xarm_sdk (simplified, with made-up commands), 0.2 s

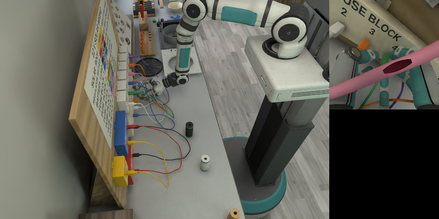R 670 -195 97, 93 1 -36, -10 -95 -29, 42, tips 0 -29 147, 28 -9 146, 17 24 147, -17 24 146, -28 -9 146. Base. Camera 561 767 1059, -1 -65 -76, -100 8 -5
arm.set_servo_cartesian([669.7, -194.6, 96.9, -140.5, -62.6, -42.4])
arm.set_gripper_position(228)
arm.move_thumb(0.0, -29.1, 146.6)
arm.move_index(27.9, -9.0, 146.5)
arm.move_middle(17.1, 23.6, 146.7)
arm.move_ring(-16.9, 23.9, 146.4)
arm.move_little(-28.0, -8.8, 146.4)
base.move(0.0, 0.0, 0.0)

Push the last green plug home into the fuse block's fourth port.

arm.set_servo_cartesian([659.5, -194.8, 115.5, -143.4, -61.0, -39.9])
arm.set_gripper_position(263)
arm.move_thumb(0.0, -31.5, 146.8)
arm.move_index(29.5, -9.4, 146.1)
arm.move_middle(18.8, 25.9, 146.9)
arm.move_ring(-21.1, 28.4, 147.1)
arm.move_little(-28.9, -9.0, 146.6)
base.move(-0.2, 0.0, 0.0)
